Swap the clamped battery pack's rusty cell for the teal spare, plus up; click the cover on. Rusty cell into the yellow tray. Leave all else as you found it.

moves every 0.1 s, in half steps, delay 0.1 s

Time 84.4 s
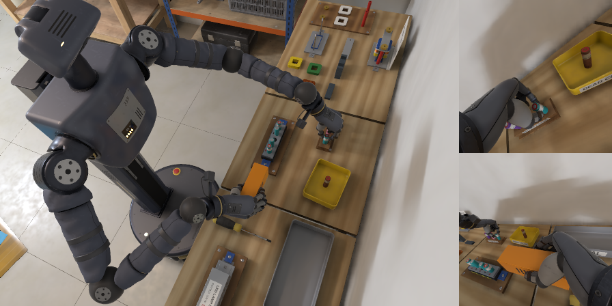C561 R492729343531567568591499459041t515515624i521571625m504571626r487571622l473592608e391718275 L561755401500600500409500541004t515468624i516443625m507456571r490460563l479460557e479711464

Lm500500497r500500497l500499498
Rl501500500 Lt503472488i505526487m500500497r500500497l500500498
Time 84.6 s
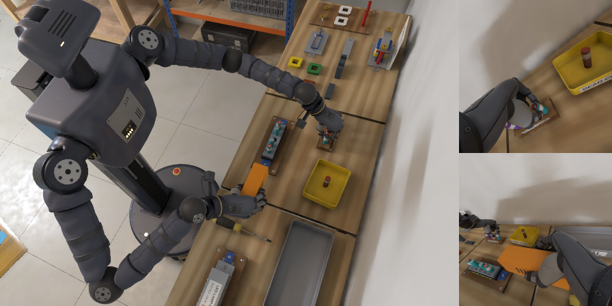C561 R492729343531567568591499459041t515515624i521571625m504571626r487571622l473591609e391718275 L561755401500600500409500541004t515468624i516442625m507456569r490460561l479460555e479711464

L500498500t502480493i503519492m500500497r500499497l500500498
L500486500t502484495i502515494m500500497l500499498
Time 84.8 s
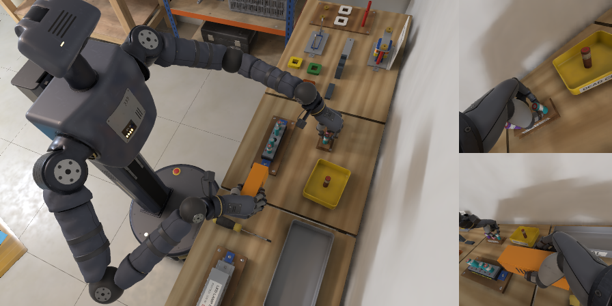C561 R492729343531567568591499459041t515515624i521571625m504571626r487571622l473591609e391718275 L561755401500600500409500541004t515468624i516442625m507456567r490460559l479460554e479711464

L500470500i503516494m500500497r500499498l500499498
L500454500m500500497r500499498l500499498
